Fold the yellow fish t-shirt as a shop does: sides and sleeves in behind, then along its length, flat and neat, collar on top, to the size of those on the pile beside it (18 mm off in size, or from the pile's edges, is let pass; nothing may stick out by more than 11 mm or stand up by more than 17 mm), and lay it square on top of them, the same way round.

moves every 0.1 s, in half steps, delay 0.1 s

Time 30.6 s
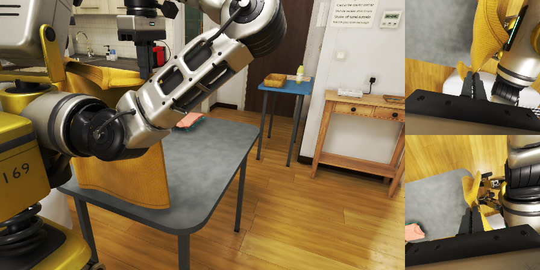C524 R469527398500600500457500410004e520496354 L402521429500600500458500409004e335489444

R507514514 L508514516
R510518520 L509518522
R512520523 L510520524
R513522525 L511522526
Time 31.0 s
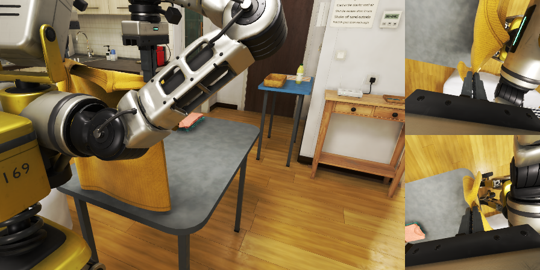C524 R470531402500600500457500410004e521497356 L404524434500600500458500409004e336490446

R514524527 L515526529
R514528531 L515528530
R515530533 L515530533
R516532532502500499500 L515532535502502499500
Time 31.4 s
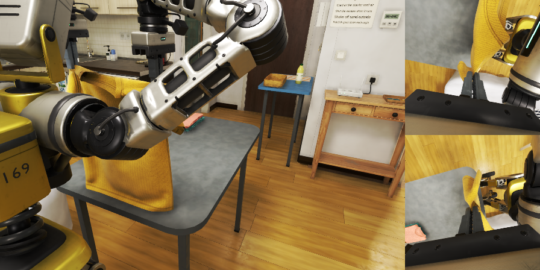C524 R474537409500600499457499410004e523500359 L407530440500600500458500409004e338493450

R516534537e505510511 L517536538e507510514
R517538538502500499500e505508513 L518538540502500499500
R518538540504500498500 L518538540504500498500
R518540540 L519542542504500498500
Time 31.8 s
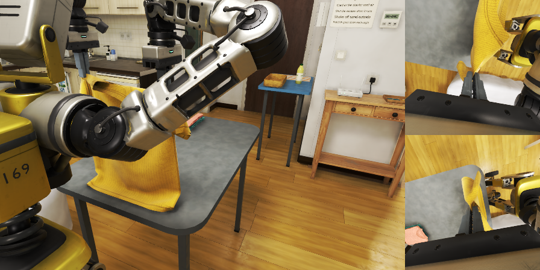C524 R477545417501600501458501409004e524502363 L411539449501600501457501410004e340495454

R519544542 L520544544
R520544544504500500500 L521544545502500499500
R520544544 L521546545504500498500
R522546543504500498500 L521546545
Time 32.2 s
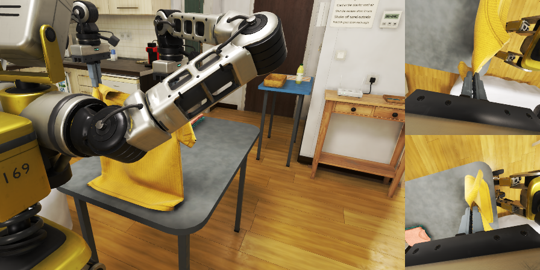C524 R482554426501600503458503409004e526506368 L416549458501600503457503410004e343500459

R520546544e501510524 L521546545504500498500e515514517
R521546545504500498500e501508524 L522546547504500498500e517512516
R521546545e502512526 L521546545504500498500
R521546545504502498500 L522546547505500497500
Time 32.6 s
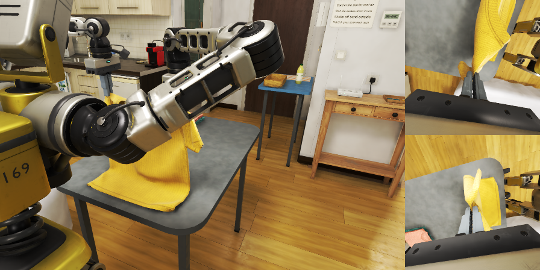C524 R486565436502600505458505409004e526508374 L421559468502600505457505410004e347503463

R520544544505500497500 L522546547505500497500
R520542544507500496500 L521544545505500497500
R520542544 L520542544505500497500
R519542542505500497500 L520542544505500497500
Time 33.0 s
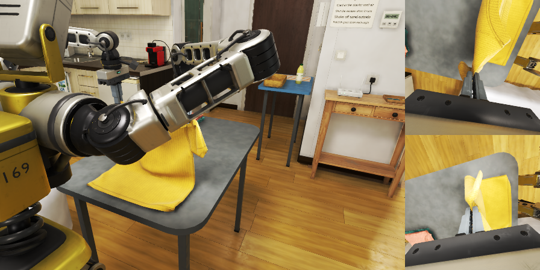C524 R491574446504600508458509410004e527512380 L425569478504600508457509410004e352508467

R518540540505500497500 L519540542505500497500
R519538537505500497500 L518538540505500497500
R516536537506500499500 L517536538505500497500
R515534535 L516536537504500498500
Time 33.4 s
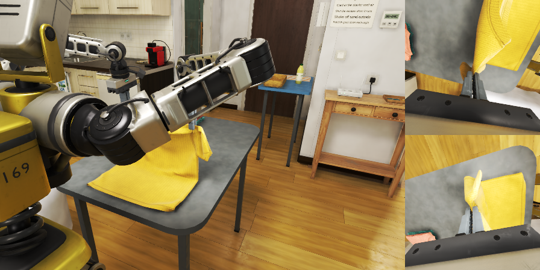C524 R495583454505599511458513410004e526516385 L429577487506599512458513410004e356512470

R516532532504500498500e493510522 L515532535504500498500e519512506
R514530531505500497500 L514530531504500498500
R512526528 L512526528504500498500
R513524525504500498500 L513524525504500498500
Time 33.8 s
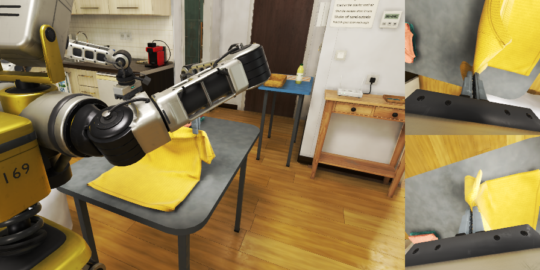C524 R498589461506599514458515410004e525519390 L433584494507599514458515411004e360516472

R512522523 L512522523504500498500
R510520520 L509520522
R506516517502500499500 L506516517502500499500
R505510509 L505510509
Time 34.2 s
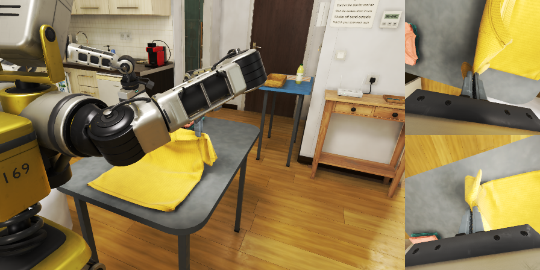C524 R500594465507599515458517411004e524521393 L435589499507599515458517411004e362518473

R501502502
hold
hold
hold
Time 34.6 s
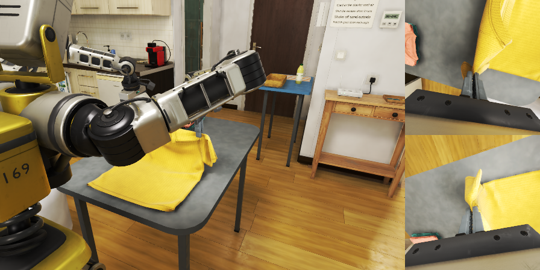C524 R500594466507599516458517411004e524522393 L435589499507598516458517411004e363519473

hold
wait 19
R504500503502500499500 L502506504502500499500
R507500505 L506512508
R508500507 L509514509502500499500
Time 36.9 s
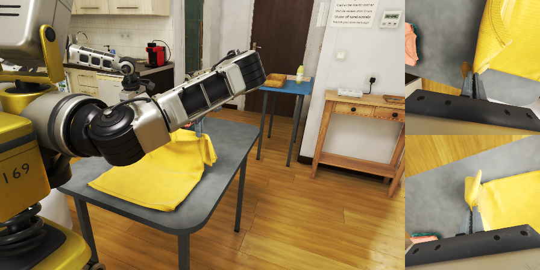C524 R501594466507598516459518411004e524522393 L435590500508598516458518411004e363519473

R508500507502502499500 L509516509
R508500507 L510516511502500499500
R510502506502500499500 L512518510504500498500
R511502508 L513520512
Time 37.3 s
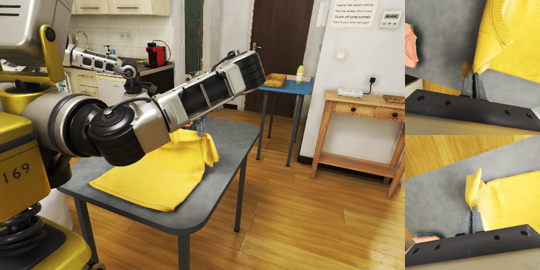C524 R502594467508598517458519411004e524522393 L437593502508598517458519411004e366522474

R513502509502500499500 L514522513
R513502509504500498500 L515522512502500499500
R513502509 L517524511504500498500
R515502508502500499500 L518524513504500498500
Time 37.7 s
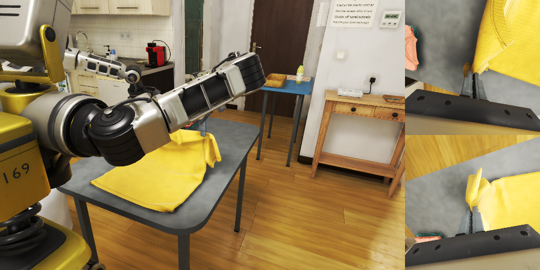C524 R505595469509598518458520411004e525523393 L441598504509598519458521411004e370525475

R516502510502500499500 L518526513504500498500
R519504511 L522528513505500497500
R521504510502500499500 L524530512505500497500
R521504510504500498500 L529532512506500499500
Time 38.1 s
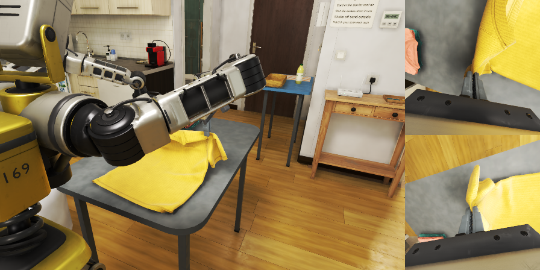C524 R509596471509598519458521412004e525524394 L445604507511597522459524412004e375529475

R522506509 L531532511505500497500
R525508510 L533532512505500497500
R526508511504500498500 L531534513505500497500
R526510511 L531534513505500497500
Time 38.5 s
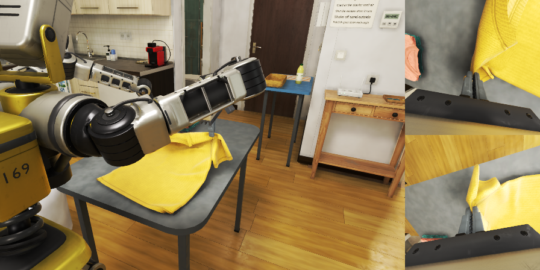C524 R514597473510597521459523412004e526526394 L452611510512596525459528413004e382535474

R525512510 L530530514505500497500
R523518511502502499500 L527530513505500497500
R522524511504502498500 L523530515505500497500
R521532510504500498500 L522528516505500497500
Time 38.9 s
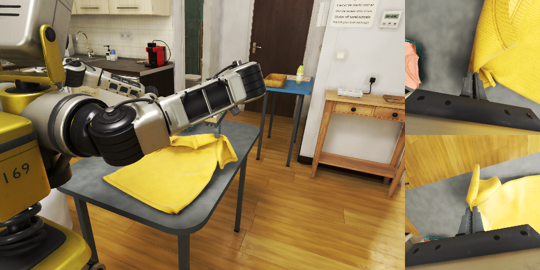C524 R519601476511597522458525413004e526529395 L458618513514595529460532414004e389541473

R521540510504500498500e498516510 L521526514506500499500
R520544512504500498500 L519524515505500497500
R517544516504500498500 L515520517505500497500
R514546520504500498500 L509518518504500498500
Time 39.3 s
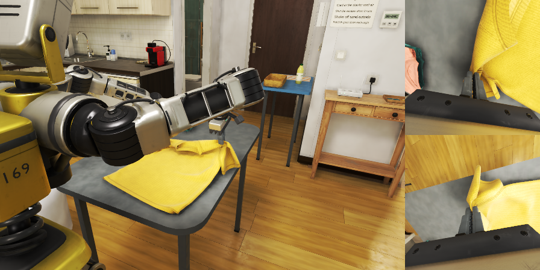C524 R524609478512596524459527413004e525534397 L462624516515594532461535415004e393546471

R512546523504500498500 L505514518505500497500
R508546525504500498500 L499512521505500497500
R505544527505500497500 L494510523505500497500
R502536526 L492508524504500498500
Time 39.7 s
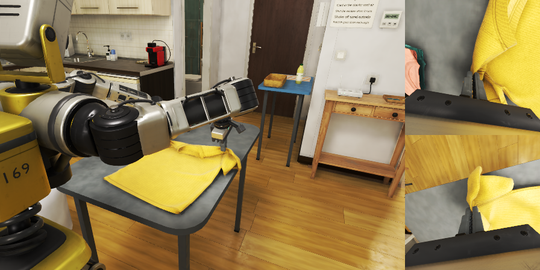C524 R526619483513596527459529414004e522541402 L463627520517592535461539417004e394549470

R501528524504500498500 L490506525504500500500
R498520523 L491504522504500500500
R493516522502500499500 L490504521505500497500
R491514522504500498500 L487506522
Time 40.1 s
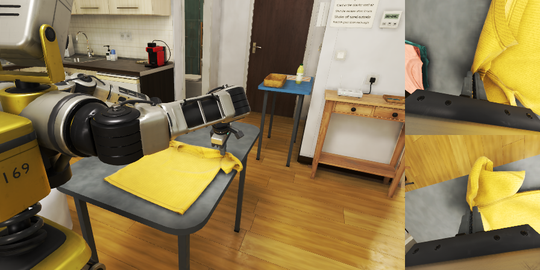C524 R526625489514595529459532414004e519545407 L462628525517591538461542418004e394551471

R489514523 L485506523504500498500
R489510523 L487504522
R486508521502500499500 L487502522504500498500
R486508521 L486502521
